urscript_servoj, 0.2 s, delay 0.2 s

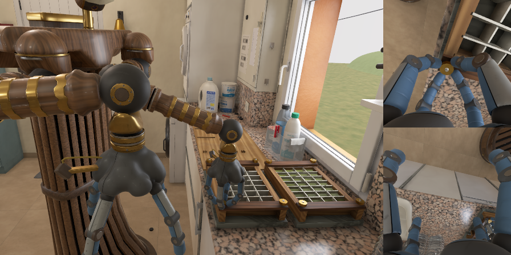R joints 74 96 -82 106 98 -96 -57, 615 -469 323, 0 0 -100, 0 100 0, 195, tips 0 -110 179, 109 0 179, 0 109 179, -109 0 179. L joints -66 96 110 95 -94 -69 -111, 664 -21 111, -1 0 -100, -9 100 0, 27, tips 0 24 179, 24 -5 179, -4 -23 179, -22 3 178. Torso joints 431. Base. Camera 895 -788 697, -41 84 -35, 89 45 4
servoj([1.2847, 1.6695, -1.4261, 1.8530, 1.7032, -1.6804, -0.9875]) # right
rq_move(0) # right
set_thumb([0.000, -0.110, 0.179]) # right
set_index([0.109, 0.000, 0.179]) # right
set_middle([0.000, 0.109, 0.179]) # right
set_ring([-0.109, 0.000, 0.179]) # right
servoj([-1.1579, 1.6710, 1.9266, 1.6514, -1.6469, -1.2115, -1.9426]) # left
rq_move(219) # left
set_thumb([0.000, 0.024, 0.179]) # left
set_index([0.024, -0.005, 0.179]) # left
set_middle([-0.004, -0.023, 0.179]) # left
set_ring([-0.022, 0.003, 0.178]) # left
set_torso([0.431])
set_base([0.000, 0.000, 0.0000])

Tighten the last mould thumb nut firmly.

servoj([-1.1581, 1.6712, 1.9264, 1.6516, -1.6472, -1.2113, -1.9458]) # left
rq_move(208) # left
set_thumb([0.000, 0.027, 0.178]) # left
set_index([0.028, 0.000, 0.178]) # left
set_middle([0.000, -0.028, 0.179]) # left
set_ring([-0.027, 0.000, 0.178]) # left
set_base([0.000, 0.000, -0.0001])
